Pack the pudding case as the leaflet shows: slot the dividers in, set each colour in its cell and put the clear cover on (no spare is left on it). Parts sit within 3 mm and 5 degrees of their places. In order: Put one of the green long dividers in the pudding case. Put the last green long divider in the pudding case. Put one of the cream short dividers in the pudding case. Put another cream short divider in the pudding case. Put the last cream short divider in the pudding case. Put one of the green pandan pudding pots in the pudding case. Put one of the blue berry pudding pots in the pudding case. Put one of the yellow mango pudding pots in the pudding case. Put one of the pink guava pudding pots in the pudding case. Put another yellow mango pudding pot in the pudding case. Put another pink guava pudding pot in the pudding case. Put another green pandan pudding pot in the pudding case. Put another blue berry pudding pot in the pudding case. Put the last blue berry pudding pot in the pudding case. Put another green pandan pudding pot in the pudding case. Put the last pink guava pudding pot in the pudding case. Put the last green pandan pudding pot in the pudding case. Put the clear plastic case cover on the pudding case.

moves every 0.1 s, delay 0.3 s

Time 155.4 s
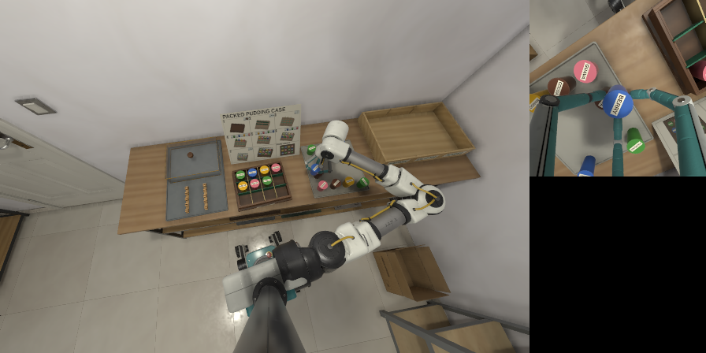C567 R565714353500600500441500581044t500472699i525515699m476514699e635654293

R429498488500525501500e462504548
R431500488500525501500
R439511489500522501500
R449523490500518501500
R467532493500512500500
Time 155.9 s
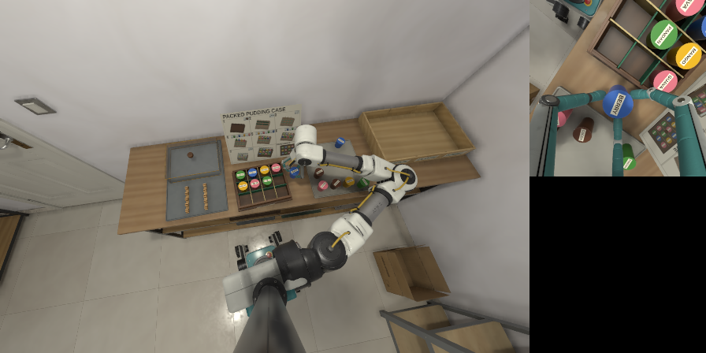C567 R537714348501600500472500596044t500472699i525515699m476514699e622657313

R483535495
R494531498
R498526498
R500516499
hold
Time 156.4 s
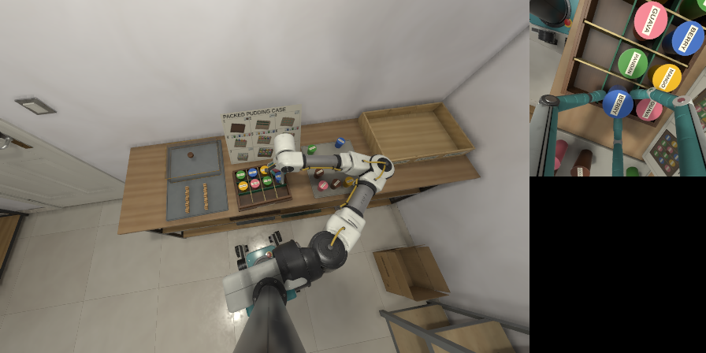C567 R522724346501600500491500600044t500472699i525515699m476514699e610663326

hold
hold
Rt500506499i492495498m507496499
hold
Rt500503499i496497499m503498499
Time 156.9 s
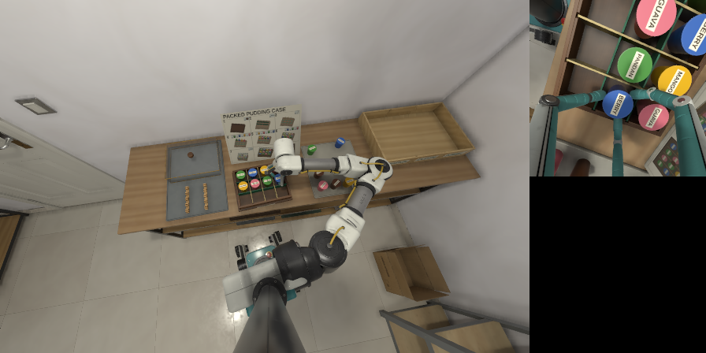C567 R522730346500600500492500600044t500472699i525515699m475514699e610666325

Rt500499500i500499500m500500499
R499498498i501500500m499500500
Rt500499500i502501500m499501500
R499492498t500498500i502501500m498501500
R499482499t500497500i502501500m498501500
R507475505500498500500t500494500i504502500m496502500
R521473514500493500500
R537479523500488500500m497502500
R549486530500483500500
R556493535500481500500
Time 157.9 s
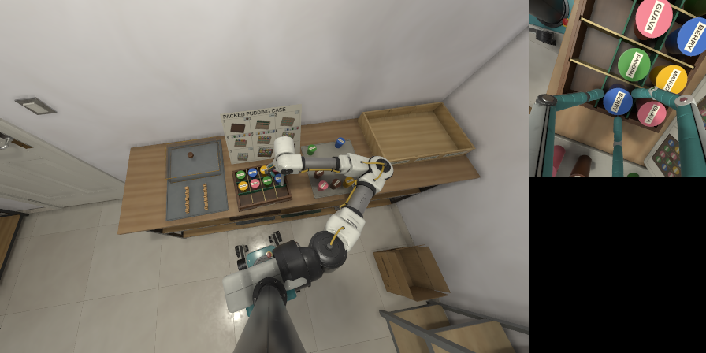C567 R522727346500600500491500600051t500468699i528516699m472516699e610664325

R559497537500480500500m499500501
R560498537500480500500
R560499537501480500500
R559498537501480499500
R559498537501480499500
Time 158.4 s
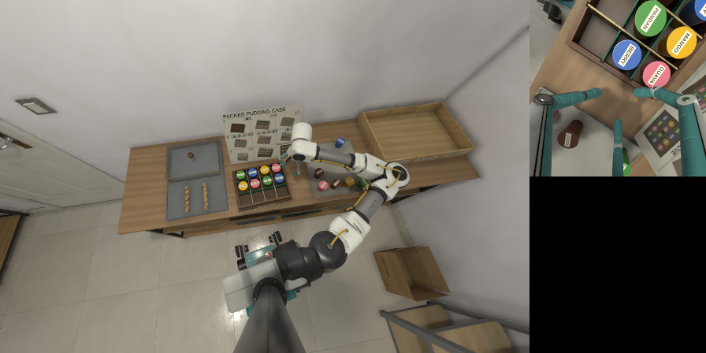C567 R540721358500600500470500595059t500464699i531518699m469518699e621661316

R559498537501479499500
R560499537501479499500e507495491
R560499537501479500500e504495495
R559498538501480500500
R559498538501480500500
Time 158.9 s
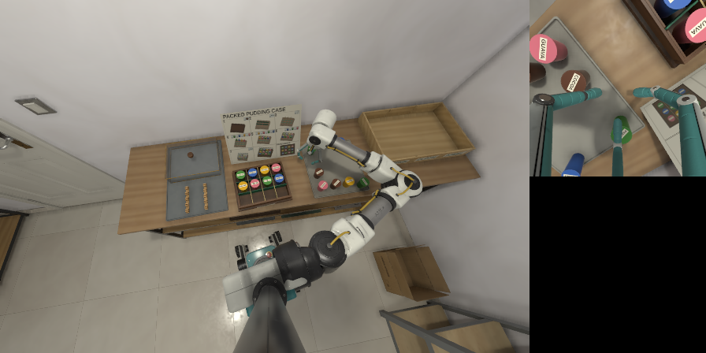C567 R564721374500600500445500584059t500464699i531518699m468518700e627659307

R559498537501480499500
R559498537500479499500
R559498537501479499500
R558500536501480499500
R554503533501481499500
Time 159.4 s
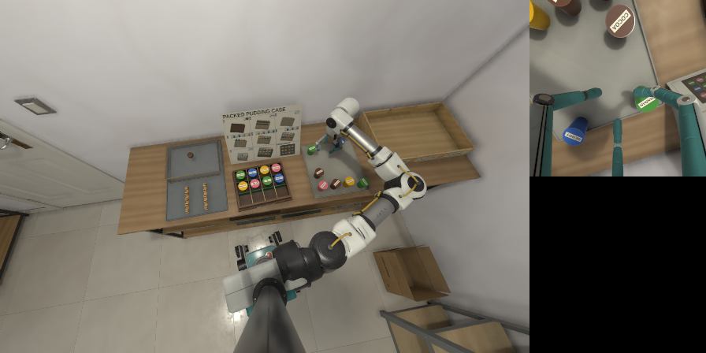C567 R586720388499600500426499567059t500464699i531518699m468518700e628658306

R545507527501484499500
R531511519501489499500
R519511511501493499500
hold
hold
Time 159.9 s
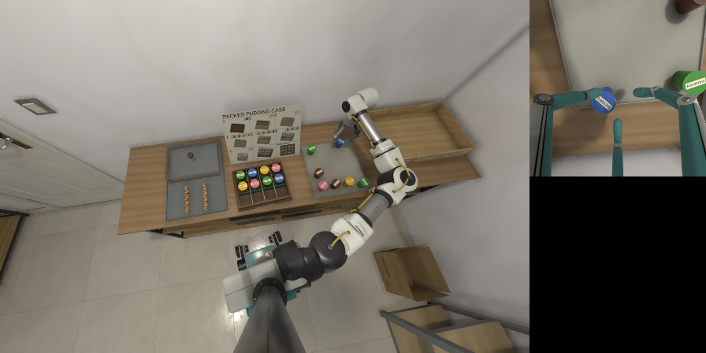C567 R611722404499600499410499543059t500464699i531518699m468518700e623659312

hold
R499499498
hold
hold
hold
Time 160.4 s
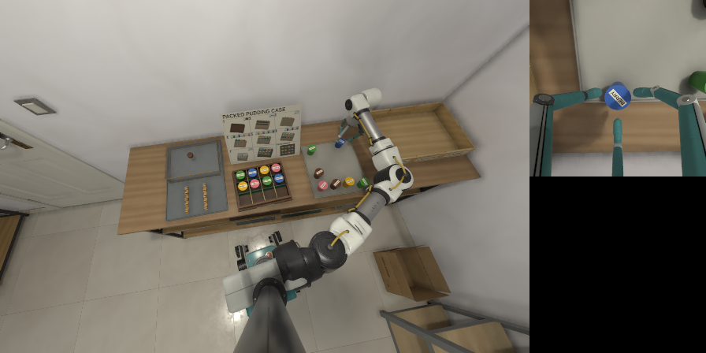C567 R616725407500600500407500537059t500464699i531518699m468518700e621660314

R499506499e498498502
R498514499e498500502
R499519499e497505504
R499518498e498506501
R499513498
hold
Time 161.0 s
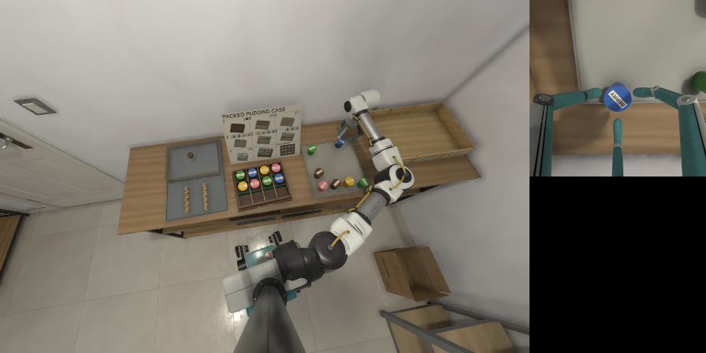C567 R616728407500600500407500537059t500464699i531518699m468518700e621659314

hold
hold
hold
hold
hold
